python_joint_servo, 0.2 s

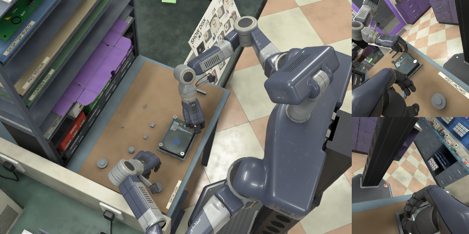R joints 39 73 -100 95 110 -76 -85, 342 -77 930, 0 0 -100, -72 69 0, 14, tips 17 32 124, 24 59 124, 6 64 126, -10 41 57, -22 41 52. L joints 64 84 -98 95 119 -71 -76, 403 201 984, 0 0 -100, 17 99 0, 24, tips 15 -27 124, 24 -66 125, 7 -66 125, -10 -40 66, -21 -39 60. Torso joints 636. Base. Camera 129 654 2359, 18 -45 -88, -91 -42 3
right.servo_j([0.687, 1.282, -1.744, 1.657, 1.912, -1.329, -1.486])
right.gripper.move(0.014)
right.move_thumb(0.017, 0.032, 0.124)
right.move_index(0.024, 0.059, 0.124)
right.move_middle(0.006, 0.064, 0.126)
right.move_ring(-0.010, 0.041, 0.057)
right.move_little(-0.022, 0.041, 0.052)
left.servo_j([1.112, 1.459, -1.703, 1.661, 2.073, -1.242, -1.324])
left.gripper.move(0.024)
left.move_thumb(0.015, -0.027, 0.124)
left.move_index(0.024, -0.066, 0.125)
left.move_middle(0.007, -0.066, 0.125)
left.move_ring(-0.010, -0.040, 0.066)
left.move_little(-0.021, -0.039, 0.060)
torso.move(0.636)
base.move(0.000, 0.000, 0.000)

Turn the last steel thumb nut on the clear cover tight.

right.servo_j([0.517, 1.310, -1.736, 1.536, 1.948, -1.526, -1.795])
right.gripper.move(0.025)
right.move_thumb(0.016, 0.028, 0.124)
right.move_index(0.024, 0.068, 0.125)
right.move_middle(0.007, 0.069, 0.125)
right.move_ring(-0.010, 0.040, 0.062)
right.move_little(-0.021, 0.040, 0.056)
left.servo_j([1.115, 1.458, -1.705, 1.665, 2.071, -1.240, -1.323])
left.move_thumb(0.016, -0.027, 0.124)
left.move_middle(0.006, -0.067, 0.125)
left.move_ring(-0.010, -0.040, 0.065)
torso.move(0.637)
